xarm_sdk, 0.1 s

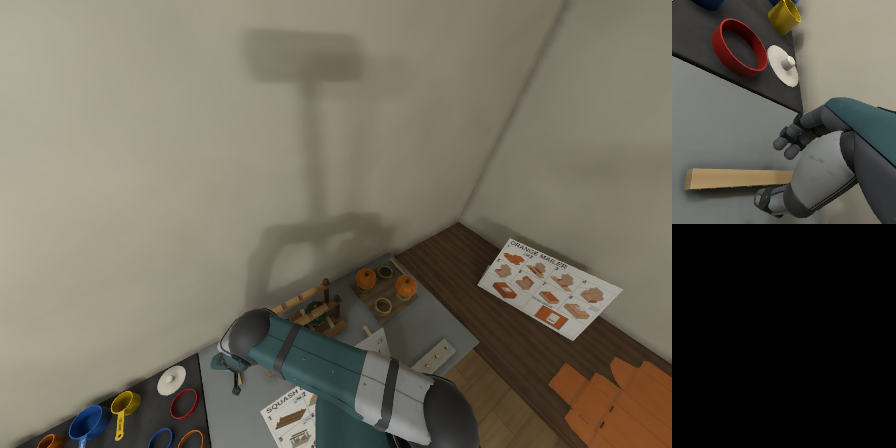R 316 550 48, 20 -4 -98, 17 99 -1, 45, tips 15 17 125, 24 77 125, 6 77 126. Base. Camera 22 167 1033, 73 -6 -68, -8 -100 0
arm.set_servo_cartesian([316.2, 550.4, 47.5, -179.5, 11.9, 170.2])
arm.set_gripper_position(403)
arm.move_thumb(14.8, 16.6, 124.6)
arm.move_index(24.1, 76.7, 125.4)
arm.move_middle(5.9, 77.3, 125.5)
base.move(0.0, 0.0, 0.0)

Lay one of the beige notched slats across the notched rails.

arm.set_servo_cartesian([317.2, 550.6, 39.3, -179.6, 11.9, 170.3])
arm.move_thumb(14.9, 16.4, 124.6)
arm.move_index(24.1, 76.1, 125.4)
arm.move_middle(5.9, 76.5, 125.4)
